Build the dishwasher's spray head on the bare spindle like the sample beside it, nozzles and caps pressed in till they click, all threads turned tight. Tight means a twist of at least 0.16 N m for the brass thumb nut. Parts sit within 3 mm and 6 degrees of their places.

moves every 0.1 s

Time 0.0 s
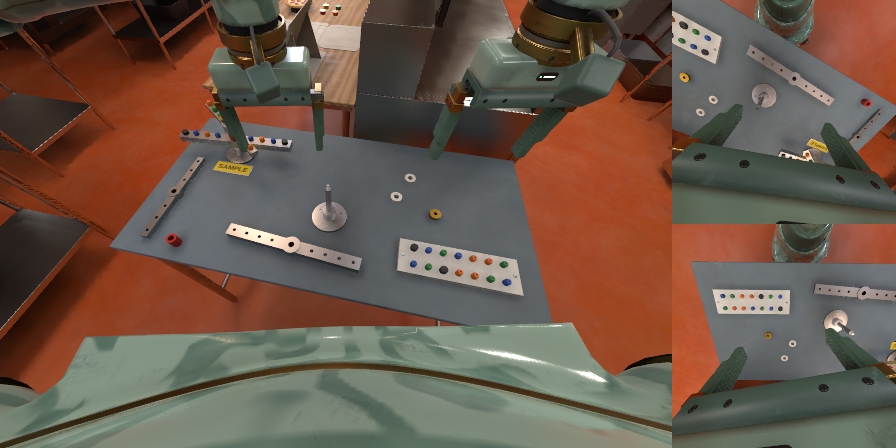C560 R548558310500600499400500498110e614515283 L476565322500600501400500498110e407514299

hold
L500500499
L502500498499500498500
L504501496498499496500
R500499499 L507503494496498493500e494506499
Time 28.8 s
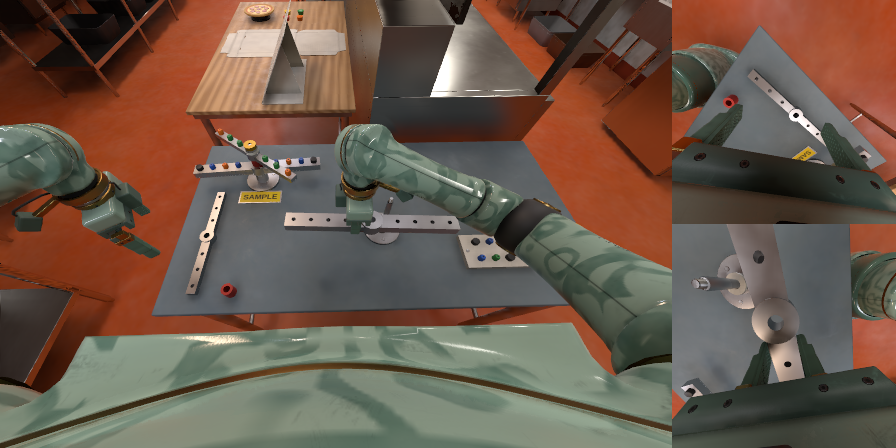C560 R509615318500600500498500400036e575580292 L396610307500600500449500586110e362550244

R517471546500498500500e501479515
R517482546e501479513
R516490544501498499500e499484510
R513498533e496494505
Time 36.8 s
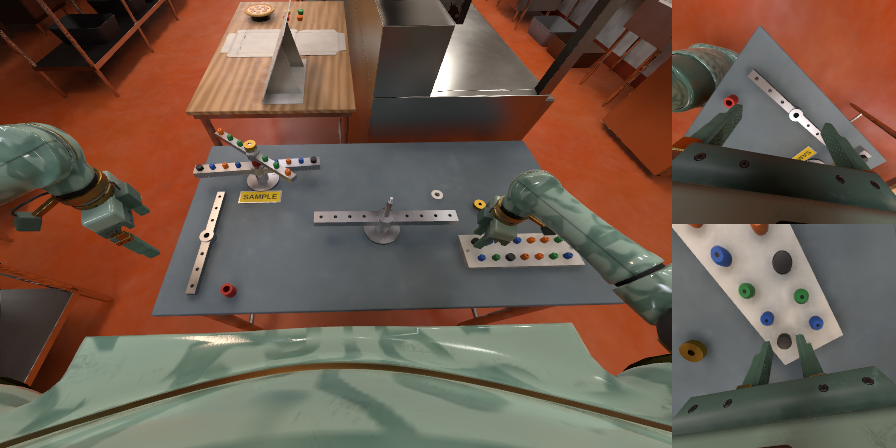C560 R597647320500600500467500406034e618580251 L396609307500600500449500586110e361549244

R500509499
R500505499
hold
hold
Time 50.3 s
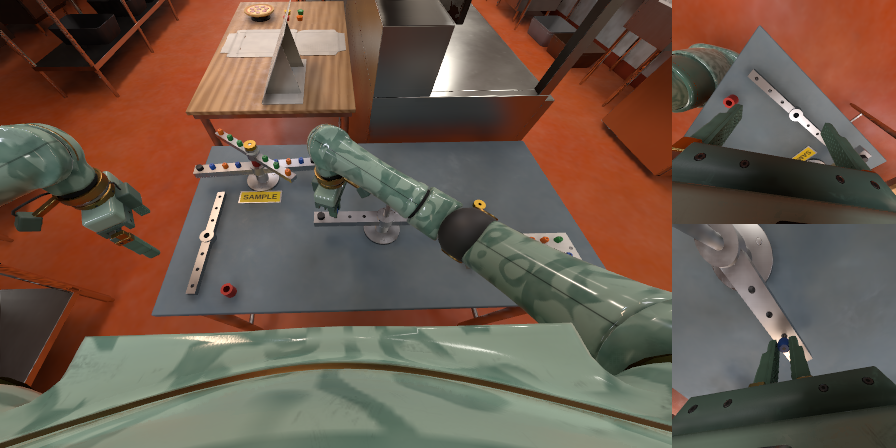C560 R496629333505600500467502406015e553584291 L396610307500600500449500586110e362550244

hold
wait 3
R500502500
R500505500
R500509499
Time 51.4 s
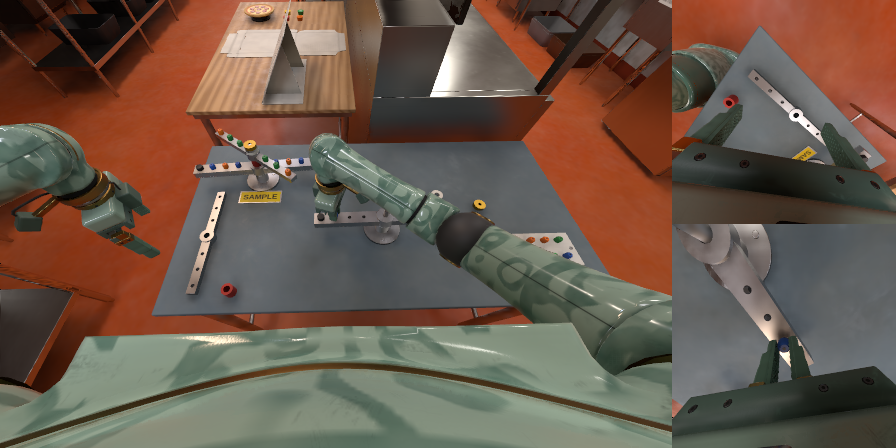C559 R496635333505600500467502406015e552586290 L396609307500600500449499586110e362550244

R501516499
R502515499
R502514499
hold
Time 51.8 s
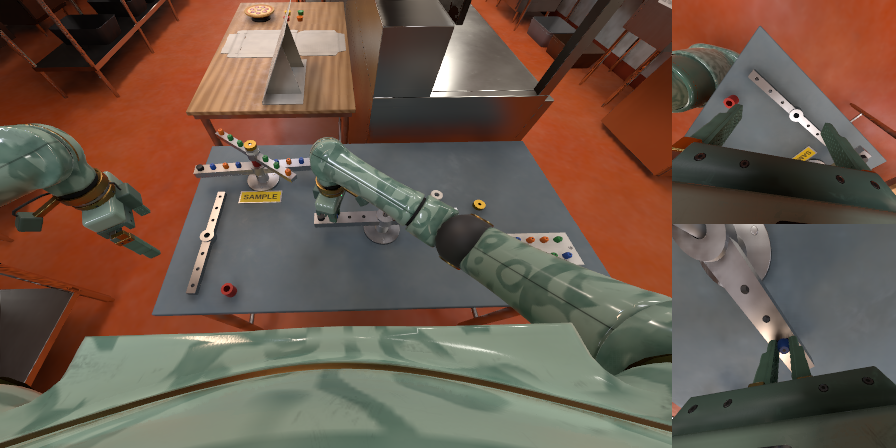C559 R496637334504600501467503405016e552587290 L396610307500600500449499586110e362550244

hold
hold
R502505498499500501500
R502501498498500502500
R502497499499500503500
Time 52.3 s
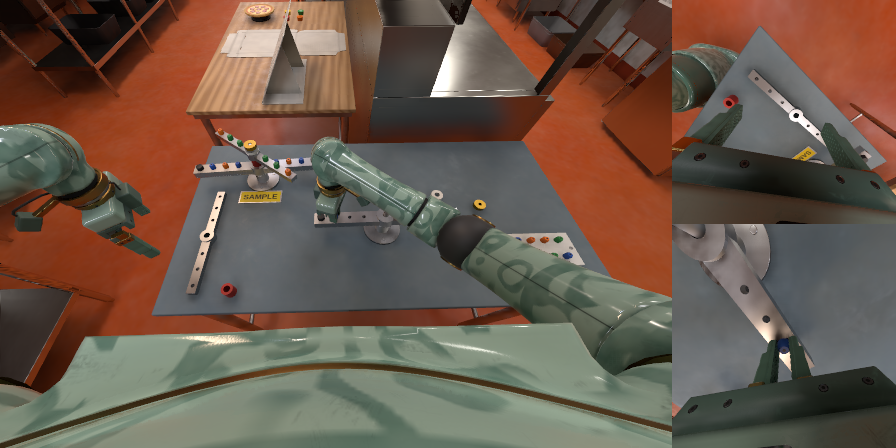C560 R496636333503600500468501405015e553587289 L396610307500600500449500586110e362550244

R502495499500500503515
R502495499
hold
hold
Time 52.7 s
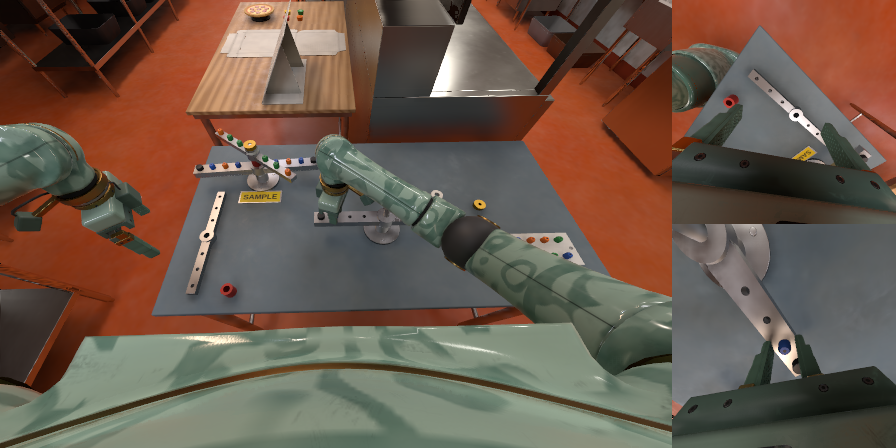C560 R497635333500600500468500405030e555587289 L396609307500600500449499586110e362550244

hold
hold
hold
R500490500
R502481499
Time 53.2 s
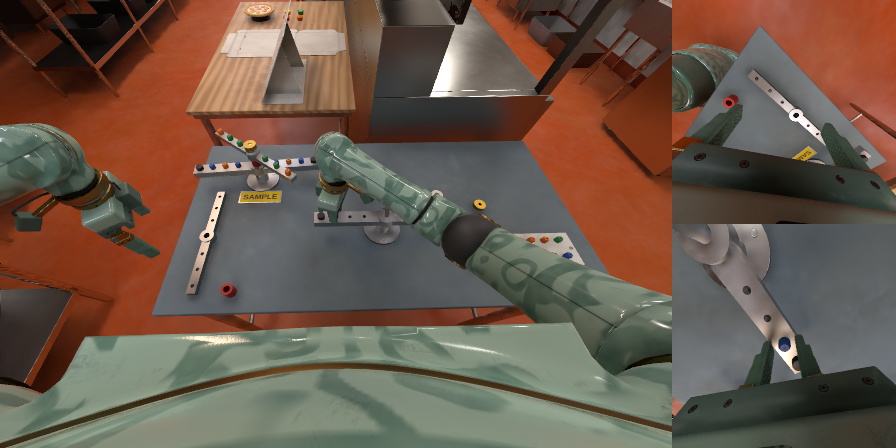C560 R497632333500600500468500405030e555587289 L396610307500600500449500586110e362550244

R515478492
R530481484
R542490479
R547498477e547506485
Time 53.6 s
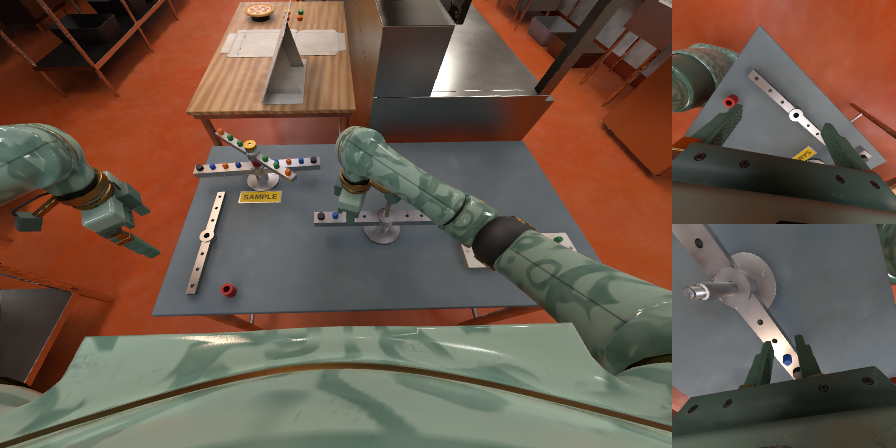C560 R510626326500600501468501405030e568587288 L396610307500600500449500586110e361550244

R548503477e547506481
R550504478e548504478
R550505480e545502475
R552506481e544499472
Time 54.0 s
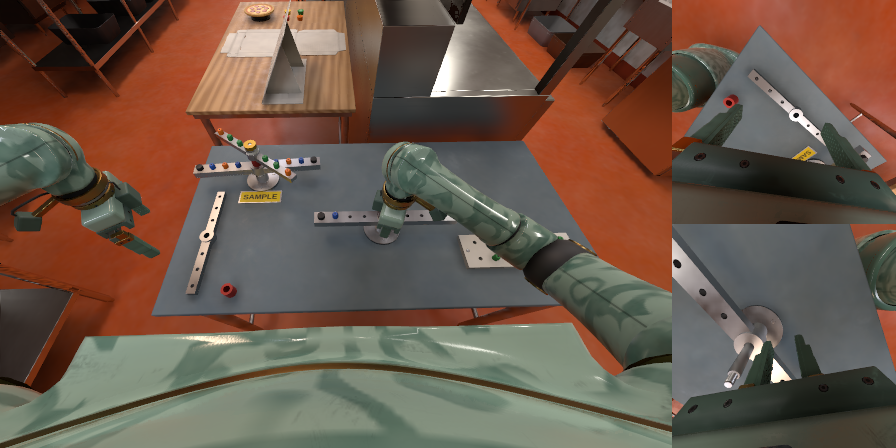C560 R531628317499600501467500405030e588589278 L396609307500600500449500586110e362550244

R552507483e542497470
R551507484e539495468
R552507486e537493466
R552507487e534490466
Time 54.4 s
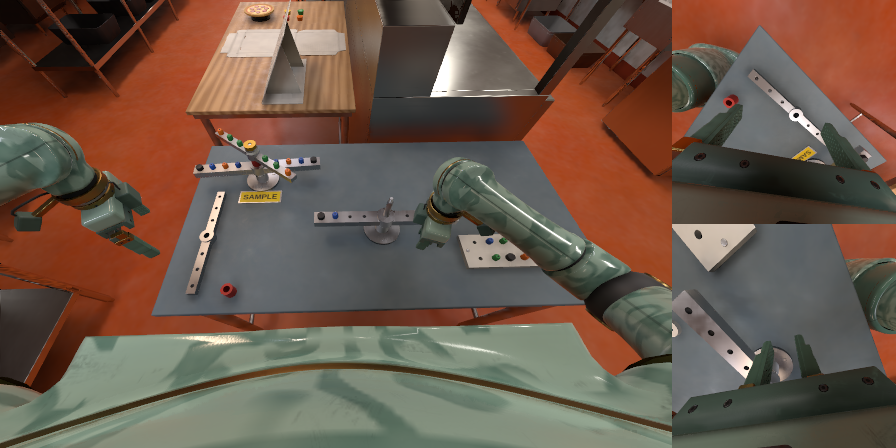C560 R553631311499600500467500405030e605587264 L396609307500600500449500586110e361549244

R551507489e531487467
R552507491e529484468
R553507492e527481470
R553507493500500499500e524480473
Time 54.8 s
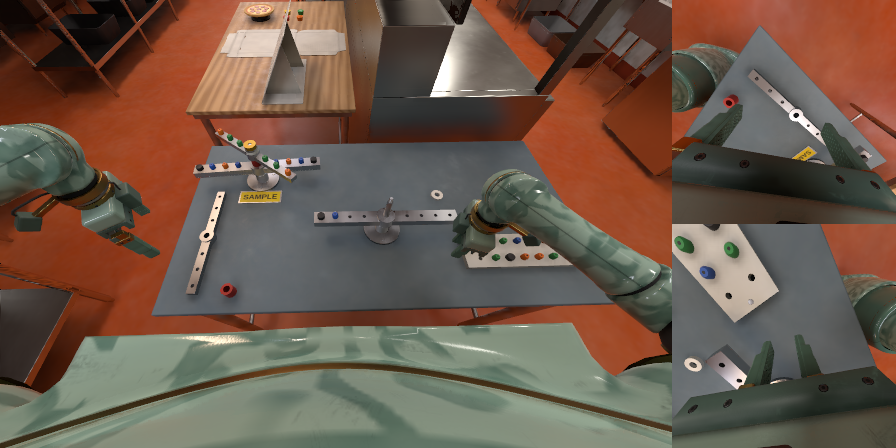C560 R576634307499600500467500406030e618580250 L396609307500600500449500586110e362549244

R553507495e521479476
R552508497e517479479
R551508499e514480483
R552508500e512482486
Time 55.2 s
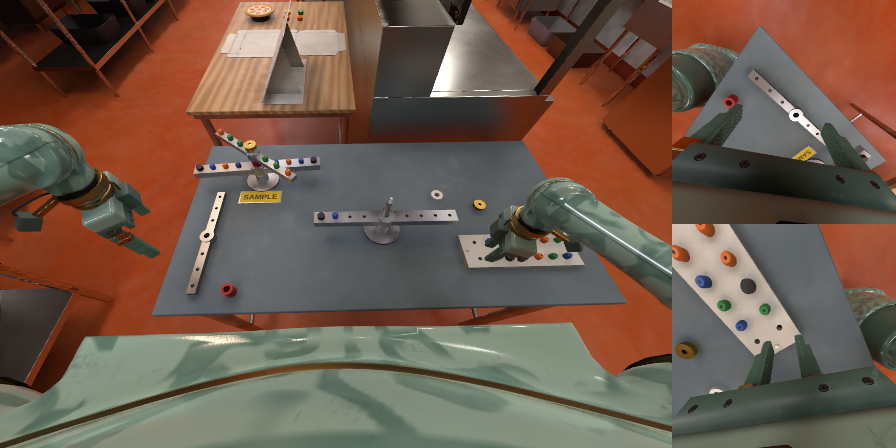C560 R598638306500600500467500406030e626571241 L396610307500600500449499586110e362550244

R553508501e509486489
R552507502e506490493
R548507503e503495497
R543506504e500499500
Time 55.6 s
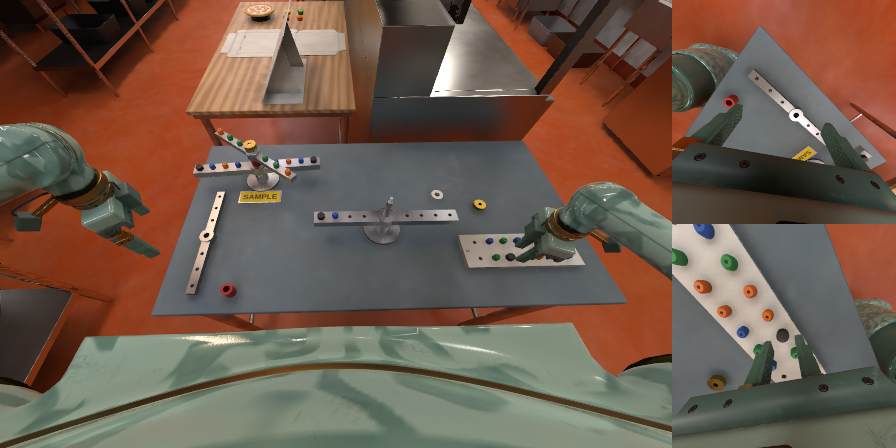C560 R620641307499600500467500406030e629567237 L396609307500600500449499586110e361549244

R532505503
R519503502
R508501501
hold
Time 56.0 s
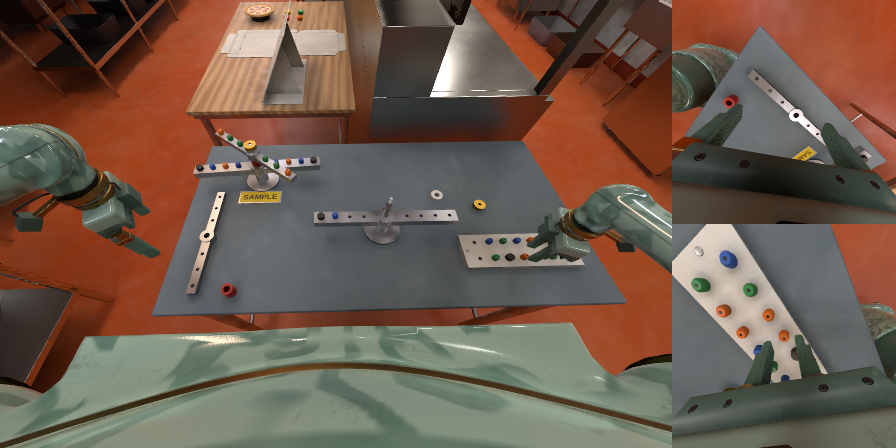C560 R627642308500600500467500406030e628567238 L396610307500600500449500586110e362550244

R500500500
hold
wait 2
R499504500
R500508500
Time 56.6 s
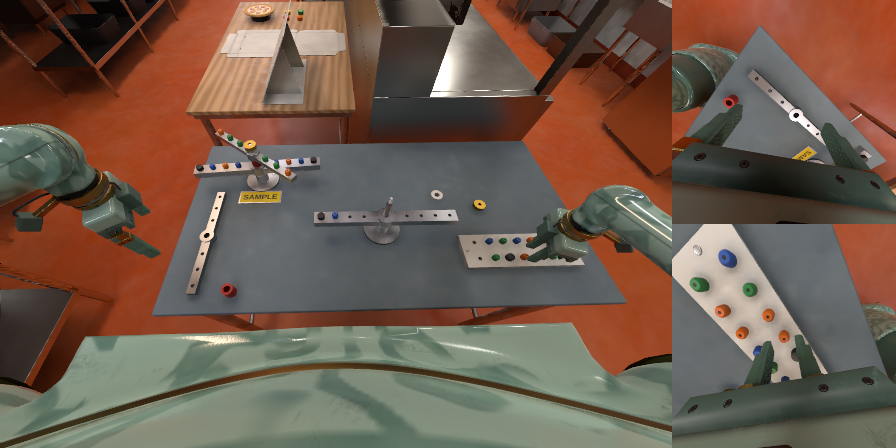C560 R627644308500600500467500406030e628568238 L396610307500600500449499586110e362550244

R500512499
R500514499
R500512499
R500508500
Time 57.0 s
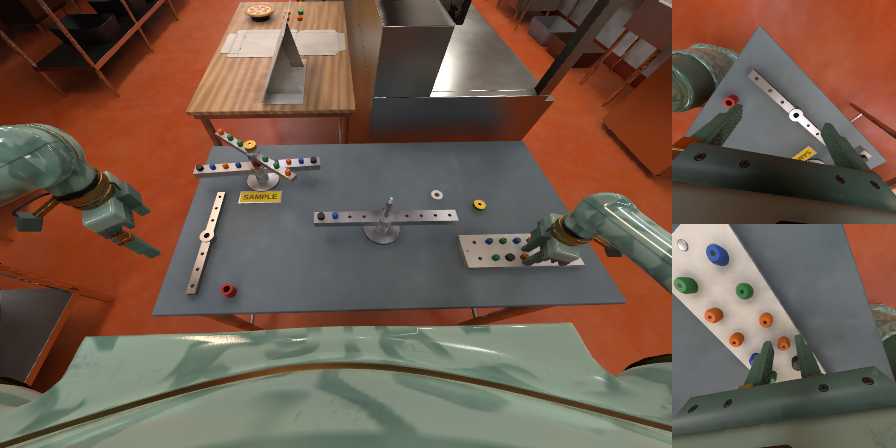C560 R627649307500600500467500406030e626571238 L396610307500600500449500586110e361550244

R500505500
hold
hold
R500499499500499500469
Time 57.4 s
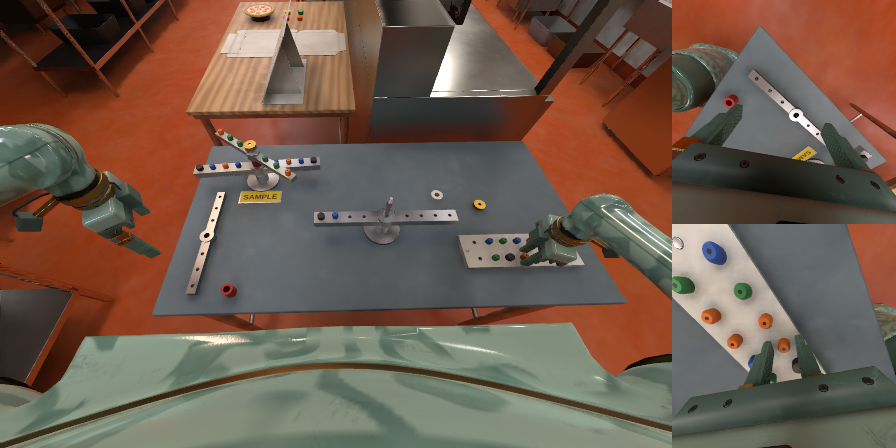C560 R627650308500600500467500406028e626572239 L396610307500600500449499586110e361550244

hold
R500499500500500500500
hold
R500500500
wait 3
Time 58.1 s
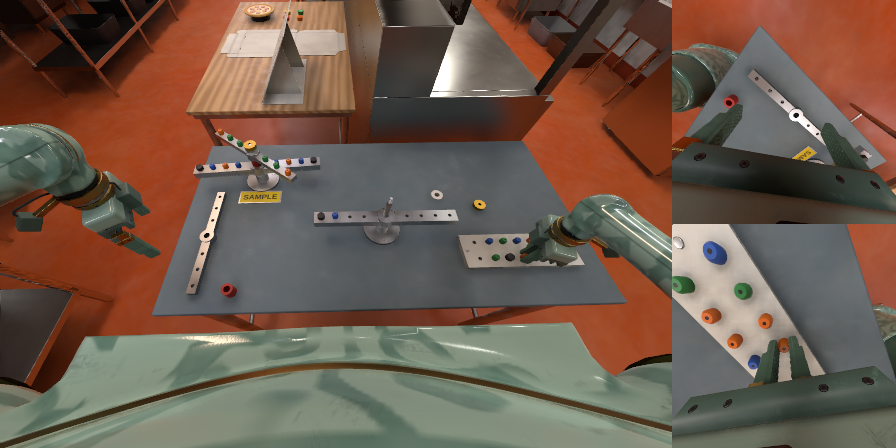C560 R627650308500600500467500405015e626572239 L396610307500600500449499586110e361550244

R500489500
R497478499
R483471497
R466470496
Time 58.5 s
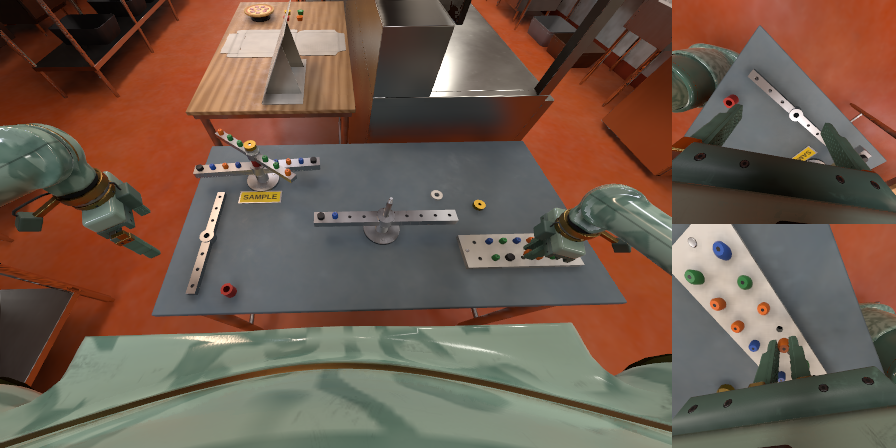C560 R622640307500600501467501406015e628567237 L396610307500600500449499586110e361550244

R454474495
R449480496499500500500e500500505
R447484498e495510509
R447487499500500500500e492515513
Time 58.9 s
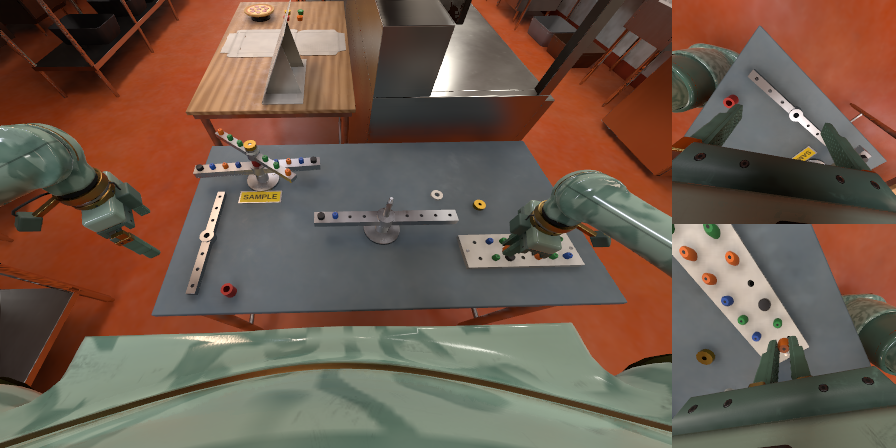C560 R601632306501600500467500405015e629565239 L396610307500600500449499586110e362550244

R446488500e488519518
R445489502500500500500
R446490505
R446491506
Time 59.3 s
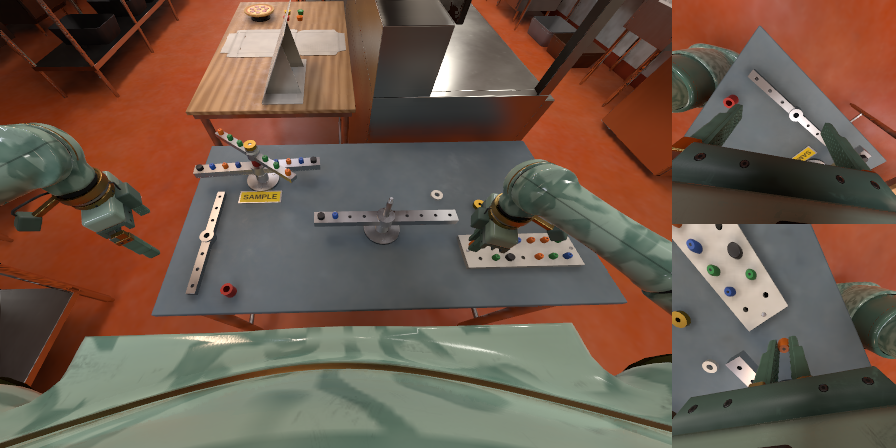C560 R577627307502600500468501405015e623573249 L396609307500600500449499586110e362550244

R446492508500501500500
R447493510e469519537
R447494512e466516538
R446495513500500500500e463512539
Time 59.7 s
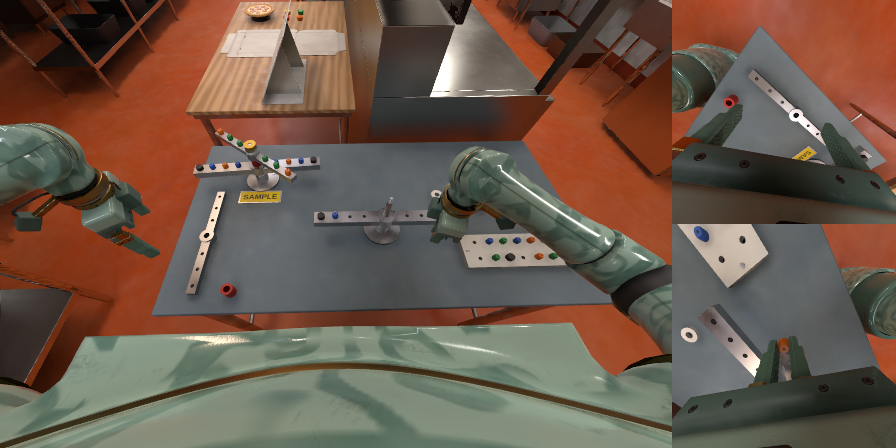C560 R554624312503600500467501406015e611581265 L396609307500600500449499586110e361550244

R447495515e461508539
R448496516500500500500e459505536
R449497518e456503533
R449498521500500500500e453502529
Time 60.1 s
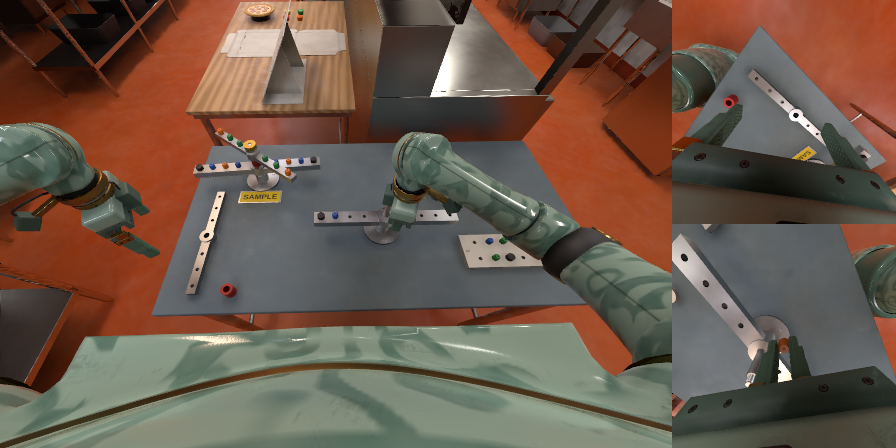C560 R532623320504600499467501405015e593583281 L396609307500600500449499586110e361550244

R450501522e450502524
R452503523501500500500e450502519
R455507523501500500500e450503513
R461511521e454504507
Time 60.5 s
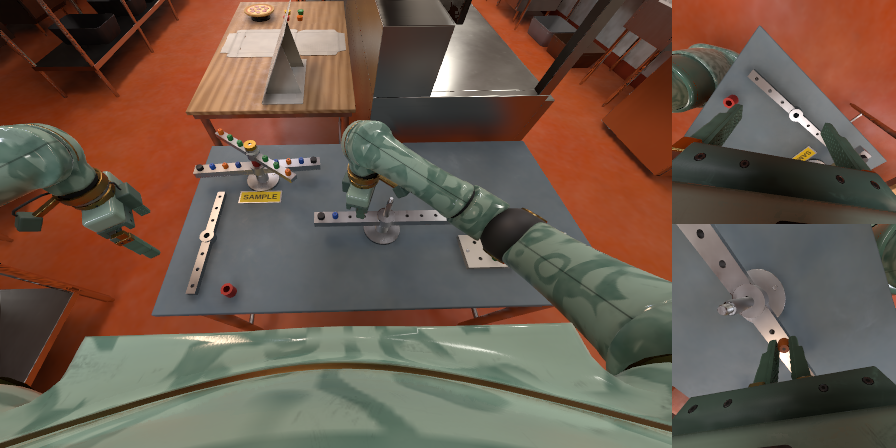C560 R512625330505600499468501405015e571584290 L396610307500600500449500586110e362550244

R474512515
R487512508
R497508503
hold
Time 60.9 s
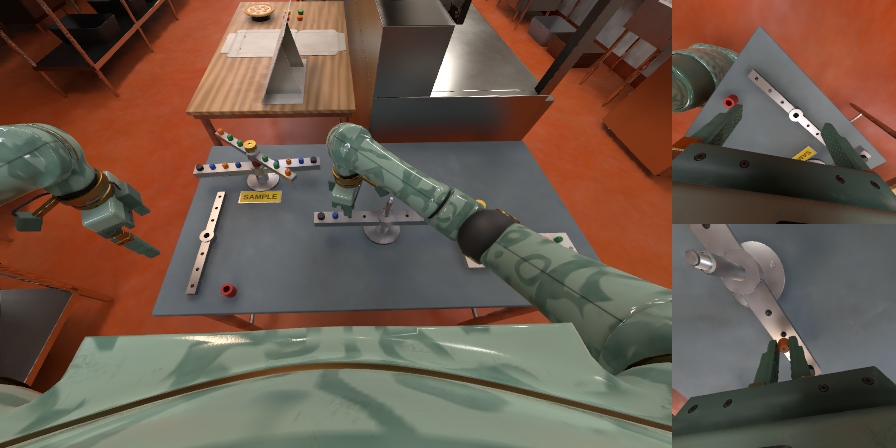C560 R506629333505600500468502405015e561585291 L396609307500600500449499586110e362550244

hold
hold
R500500499
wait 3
R501503500
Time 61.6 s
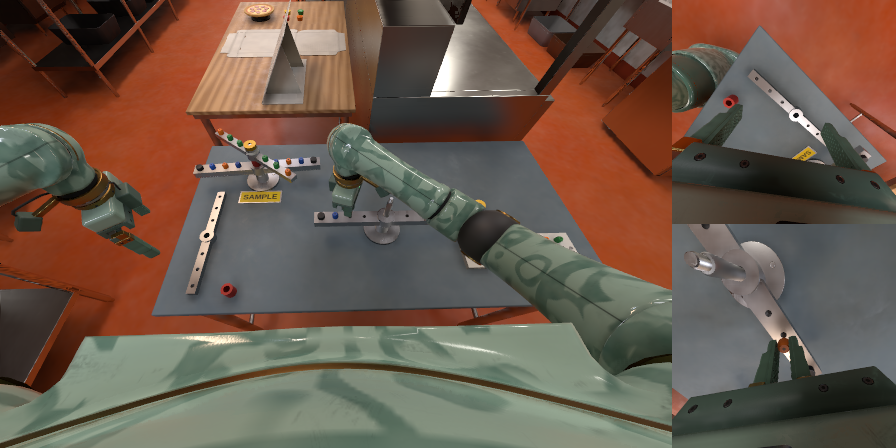C560 R506629333504600500467502405015e562585290 L396610307500600500449500586110e362550244

R502506499
R502509499
R501511500
R500512500
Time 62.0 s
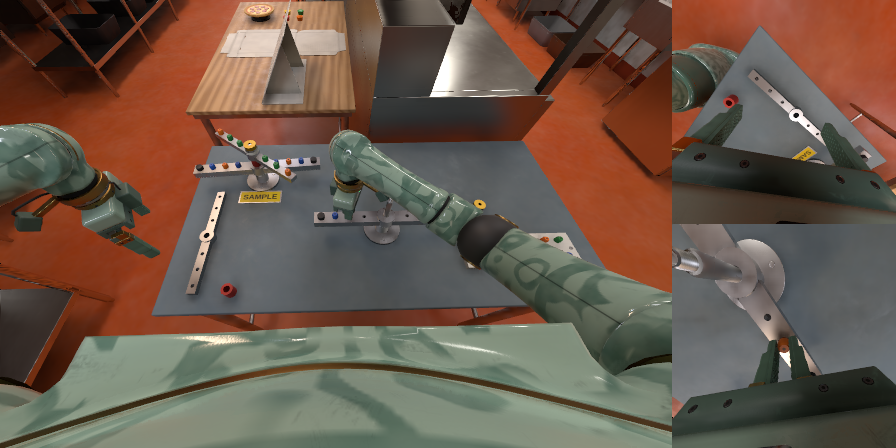C560 R506633333504600500467501405015e562587289 L396610307500600500449500586110e362550244

R501513499
R501513499
R502515499
R502515499
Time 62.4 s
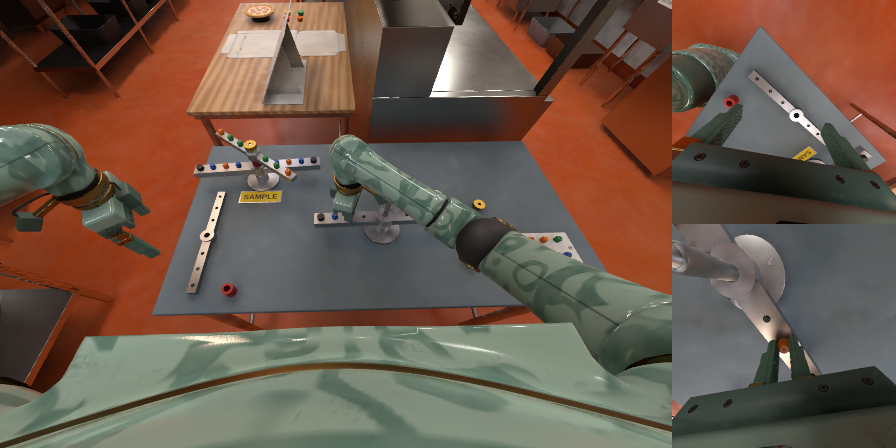C559 R506636334504600501467502405015e561588289 L396610307500600501449499586110e362550244

R502513499499500499500
hold
hold
R502505499499500501500
R502501499499500503500
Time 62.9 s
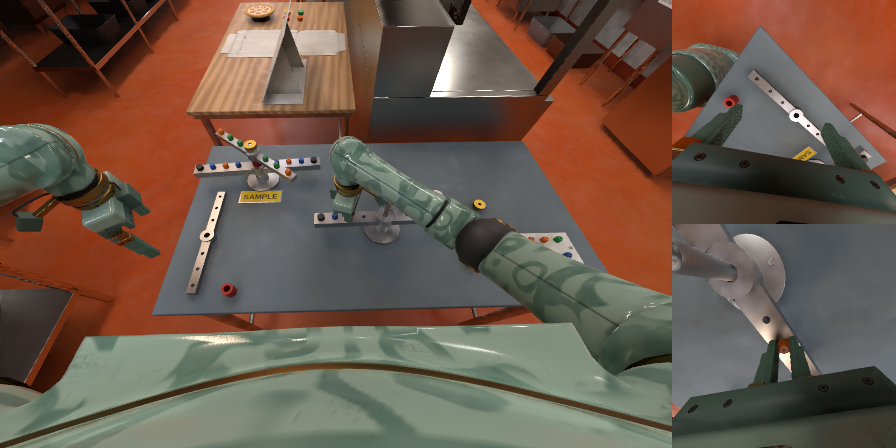C559 R507636333504600500468502405015e562588288 L396610307500600500449499586110e362550244

R502498499499500503500
R501495499500500502515
hold
hold
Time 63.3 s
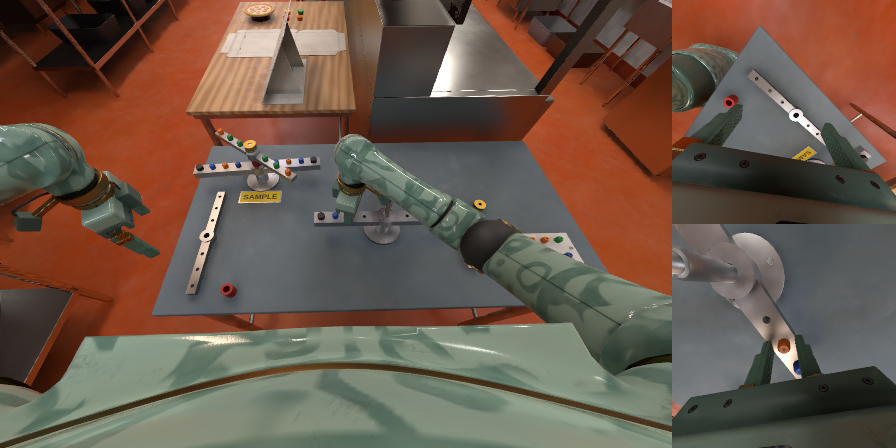C560 R507635333500600500468500405030e563588288 L396609307500600500449499586110e361550244

hold
R500499500
hold
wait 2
R500491499
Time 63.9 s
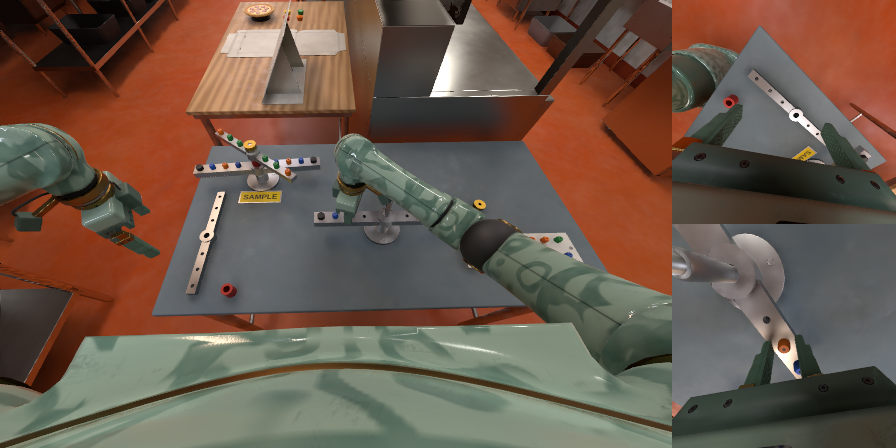C560 R507635333500600500468500405030e563588288 L396609307500600500449499586110e362550244

R502481497
R513478488
R525483477
R535491470e541505486
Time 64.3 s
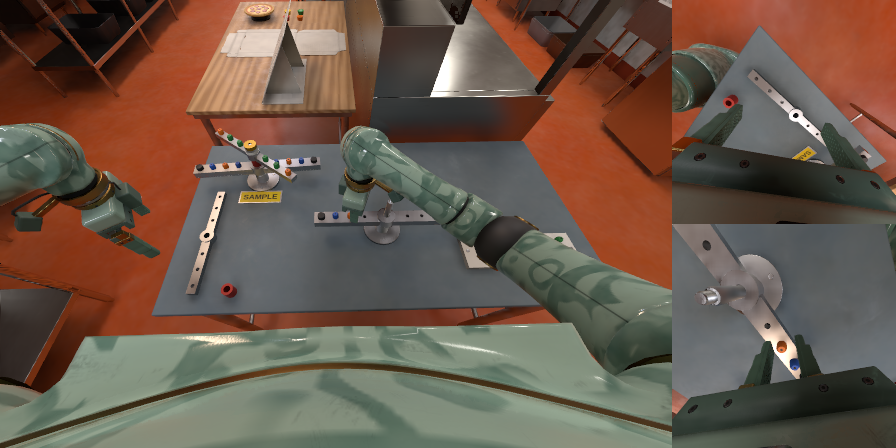C560 R512627328500600501468501405030e571587288 L396610307500600500449500586110e362550244

R540499468
R543504469
R545506471
R547507475e543501467
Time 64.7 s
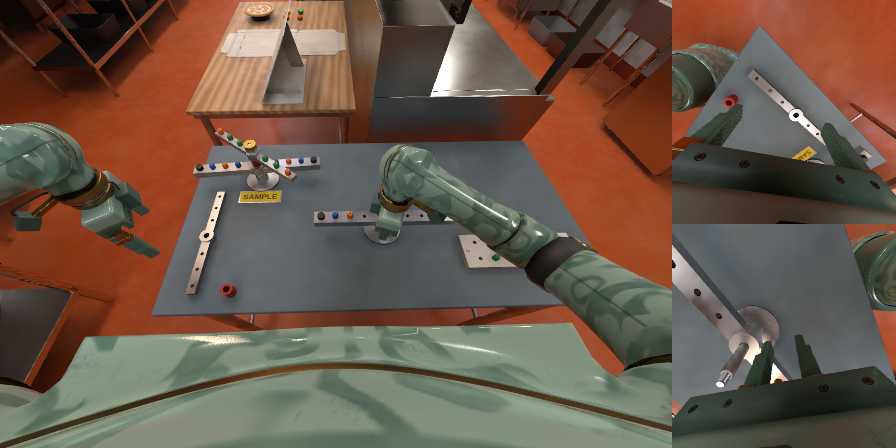C560 R530627315500600501468501405030e591588278 L396609307500600500449500586110e362549244

R549508478e540499464
R550509482e539495464
R551509486e537492464
R551509491
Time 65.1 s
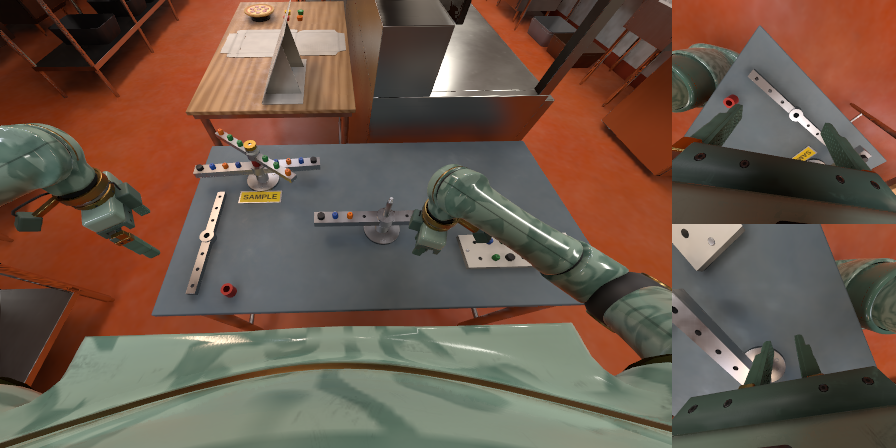C560 R551631307500600500467500405030e607587262 L396610307500600500449500586110e361550244

R552510496
R552510500
R550509504e520486477
R550509508
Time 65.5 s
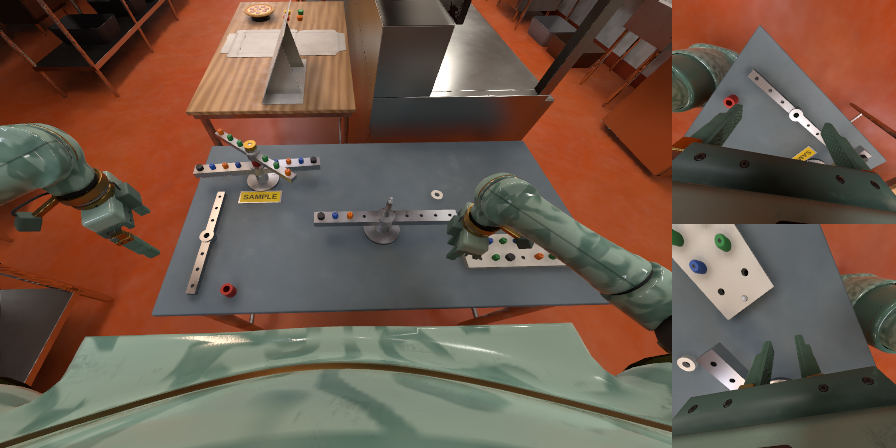C560 R573636307500600500467500406030e618580250 L396609307500600500449500586110e361550244

R550510512
R549510515
R548509518
R544508519
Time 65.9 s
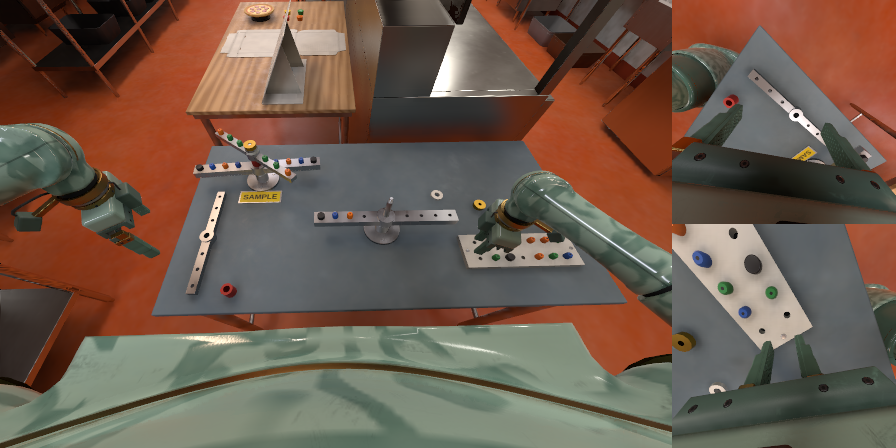C560 R594640313500600499467499406030e622576247 L396609307500600500449499586110e361550244

R539507519e497503505
R527506514
R516504509
R507501505
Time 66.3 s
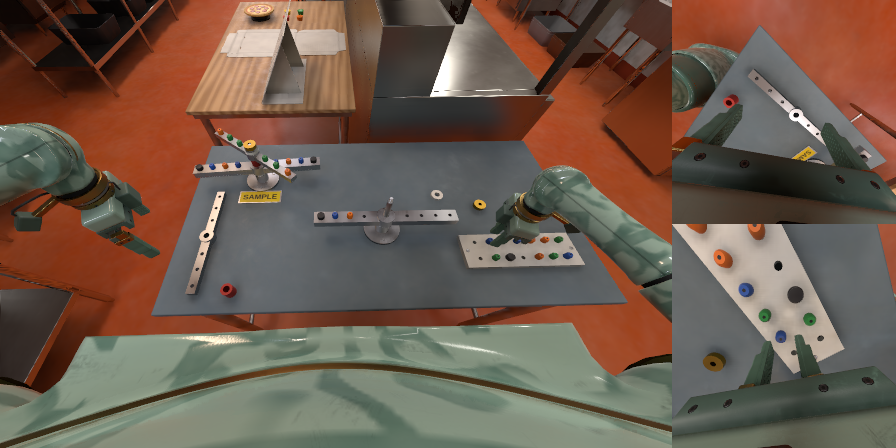C560 R606643319499600499467499406030e621576249 L396609307500600500449500586110e361549244

hold
hold
hold
hold
